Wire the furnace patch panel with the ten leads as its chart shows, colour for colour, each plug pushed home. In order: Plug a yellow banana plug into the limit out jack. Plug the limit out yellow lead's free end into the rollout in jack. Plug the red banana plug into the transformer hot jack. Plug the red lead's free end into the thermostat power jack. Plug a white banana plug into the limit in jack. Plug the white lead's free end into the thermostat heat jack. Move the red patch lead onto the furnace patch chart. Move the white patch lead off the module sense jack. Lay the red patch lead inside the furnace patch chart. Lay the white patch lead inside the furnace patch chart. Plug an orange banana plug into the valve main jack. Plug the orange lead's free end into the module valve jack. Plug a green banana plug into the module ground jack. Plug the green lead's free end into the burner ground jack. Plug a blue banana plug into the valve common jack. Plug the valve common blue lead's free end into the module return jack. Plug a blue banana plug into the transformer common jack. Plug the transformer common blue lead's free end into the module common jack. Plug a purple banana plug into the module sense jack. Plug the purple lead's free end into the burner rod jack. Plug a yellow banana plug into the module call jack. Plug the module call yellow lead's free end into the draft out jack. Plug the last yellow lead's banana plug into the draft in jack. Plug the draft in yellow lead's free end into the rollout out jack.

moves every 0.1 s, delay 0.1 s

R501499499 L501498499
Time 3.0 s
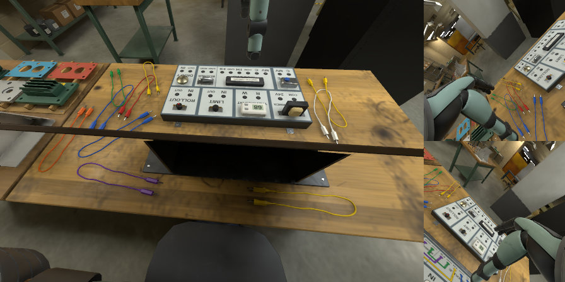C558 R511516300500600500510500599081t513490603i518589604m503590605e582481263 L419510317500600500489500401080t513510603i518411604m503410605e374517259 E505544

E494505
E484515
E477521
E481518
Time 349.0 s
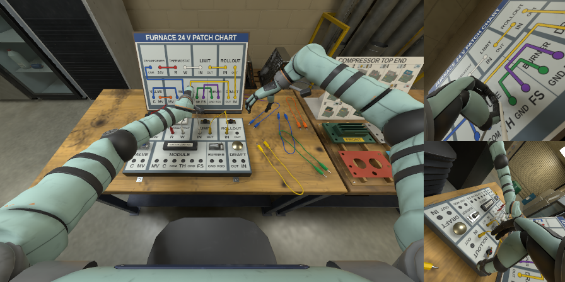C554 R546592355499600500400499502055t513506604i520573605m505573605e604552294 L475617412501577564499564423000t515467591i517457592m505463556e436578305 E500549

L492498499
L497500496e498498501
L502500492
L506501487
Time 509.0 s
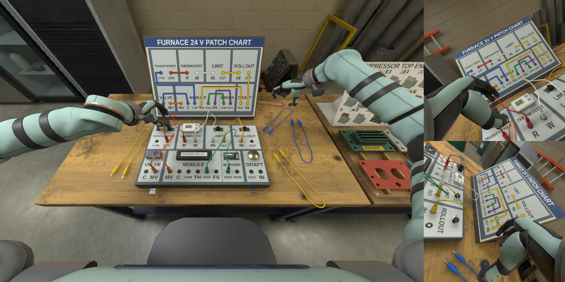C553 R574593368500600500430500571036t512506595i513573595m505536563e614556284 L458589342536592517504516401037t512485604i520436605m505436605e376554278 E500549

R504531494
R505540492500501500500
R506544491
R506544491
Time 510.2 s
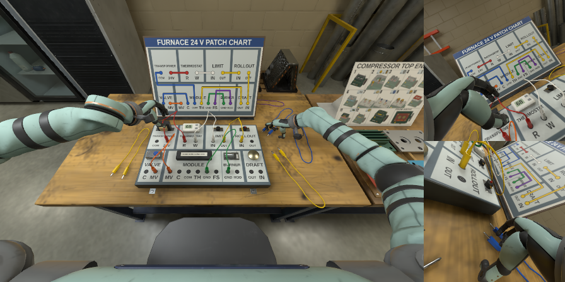C554 R579638362500600500431500572036t512506595i513573595m505536563e612579277 L458589342536592517504516401037t512485604i520436605m505436605e376554277 E500549

R500505499t500502500i500499500
R499503499t500504500i500496500m500500498
Rt500504497i500496498m500501500
R500502499
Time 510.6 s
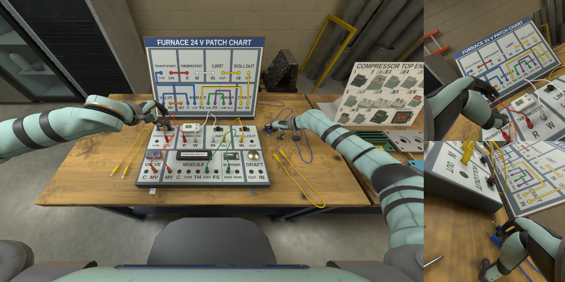C553 R579640362499600501431499572032t512508594i513570594m505536562e611580277 L458589342536592517504516401037t512485604i520436605m505436605e376554278 E500549

R500502500m500500501
Rt501503499i501498499
R499499499t501506500i501495500
R499499500
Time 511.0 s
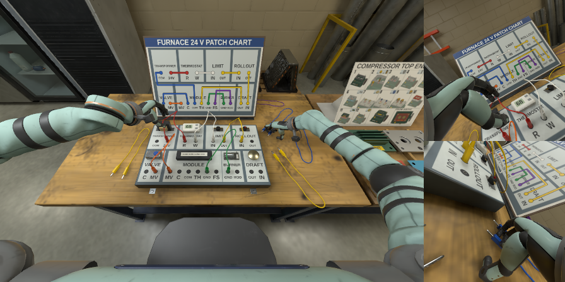C554 R579641362500600500431500572027t513512591i513566591m505537563e611581277 L458589342536592517504516401037t512485604i520436605m505436605e376554277 E500549

R499499500i500495500
R499499500t500505500i500495500
R499499500t501507500i500495500
R499499500t500499500i500497500
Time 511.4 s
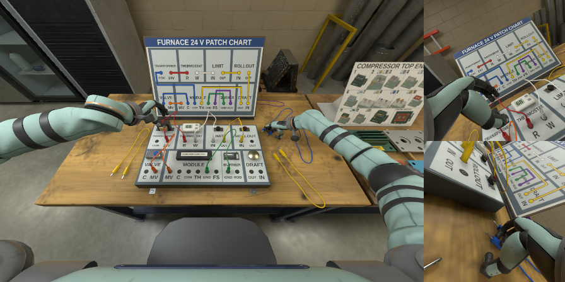C554 R578641362500600500431500572018t513518591i514560591m505537563e610581277 L458589342536592517504516401037t512485604i520436605m505436605e376554277 E500549

Rt500499499i500497499m500500499
Rt500501498i501494498m500500497
Rt500505498i501493498
Rt501506499i501494499m500500497
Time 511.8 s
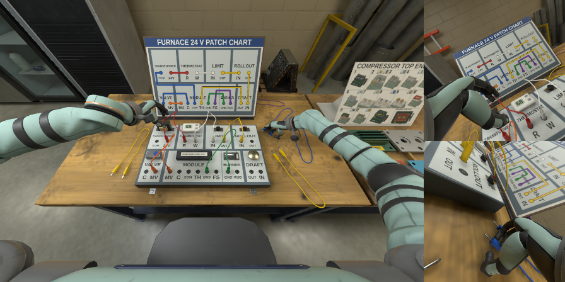C554 R578642362500600500431500572014t514520590i515555590m505537561e610581278 L458589342536592517504516401037t512485604i520436605m505436605e376554277 E500549

Rt501505499i501495499m500500497
Rt501502501i500499502m500500503
Rt500502501i500498502
Rt500502502i500498502
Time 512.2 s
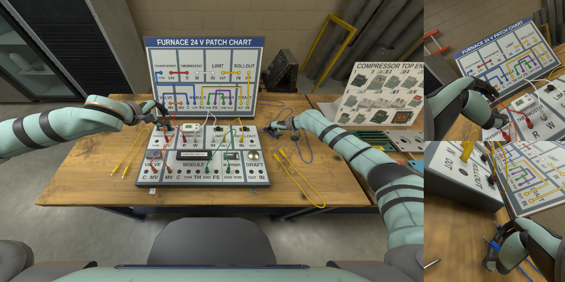C554 R578642362500600500431500572006t515525589i515550590m505536560e610581278 L458589342536592517504516401037t512485604i520436605m505436605e376554277 E500549

Rt500499501i500496501
Rt500501500i500499500
Rt500504498i500497498m500500499
Rt501507497i501496497m500500497
